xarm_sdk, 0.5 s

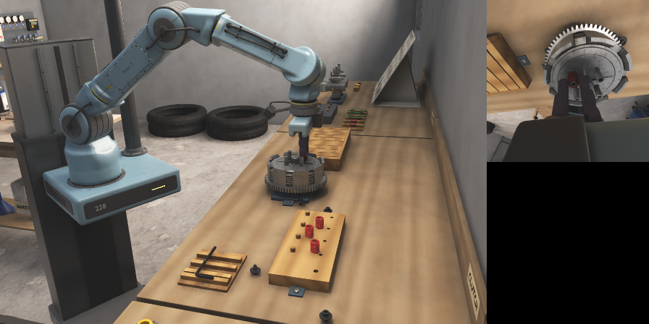R 598 322 100, 0 1 -100, 53 -85 0, 16. Base. Camera 1305 -438 460, -73 59 -35, 64 77 -5
arm.set_servo_cartesian([598.2, 322.3, 99.9, -179.7, -0.2, 31.9])
arm.set_gripper_position(184)
base.move(0.0, 0.0, 0.0)

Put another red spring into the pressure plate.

arm.set_servo_cartesian([598.2, 322.9, 107.7, -179.7, -0.2, 31.9])
arm.set_gripper_position(361)
